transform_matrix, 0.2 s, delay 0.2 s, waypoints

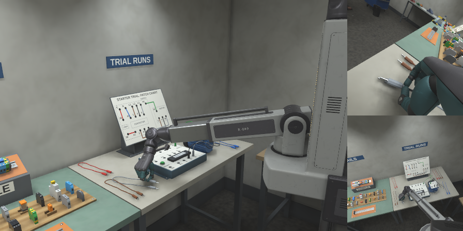R 651 186 21, -17 3 -98, 16 99 0, 0, tips 18 41 103, 19 55 103, 7 33 75, -8 29 68, -17 31 60. Base. Camera 34 1213 667, 41 -88 -26, -91 -42 -1
matrix: -0.971 0.164 -0.175 0.651 0.161 0.986 0.032 0.186 0.178 0.003 -0.984 0.021; gripper: 0.000; thumb: 0.018 0.041 0.103; index: 0.019 0.055 0.103; middle: 0.007 0.033 0.075; ring: -0.008 0.029 0.068; little: -0.017 0.031 0.060
base: 0.000 0.000 0.000

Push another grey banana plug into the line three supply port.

matrix: -0.971 0.164 -0.175 0.656 0.160 0.987 0.033 0.188 0.178 0.004 -0.984 0.031; thumb: 0.018 0.043 0.103; index: 0.020 0.052 0.101; middle: 0.007 0.033 0.076; ring: -0.008 0.030 0.068; little: -0.017 0.031 0.063
